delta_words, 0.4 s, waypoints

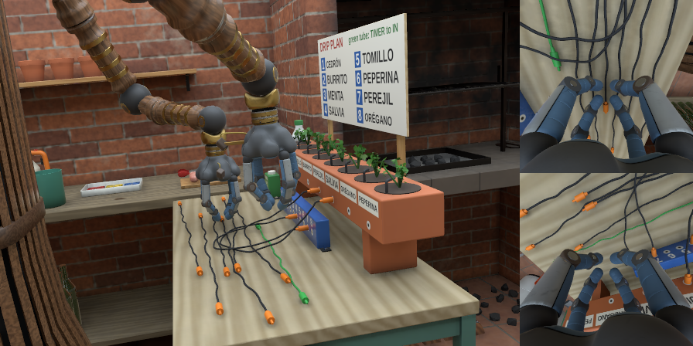R 13 279 1037, 5 100 -1, 85 -4 53, 25, tips 0 -22 179, 23 0 179, 0 23 179, -23 0 179. L -147 389 1351, 0 100 0, -57 0 -82, 26, tips 0 23 179, 23 0 179, 0 -22 179, -23 0 179. Base. Camera 434, -2 20 98, 100 9 0

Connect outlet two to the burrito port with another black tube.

R left 20 down 14 near 68 cw 25 tipleft 1 open 1i500500500m500500500r500500500 L left 1 down 3 tipaway 0t500500500i501500500m499499501r500499500 B500500500
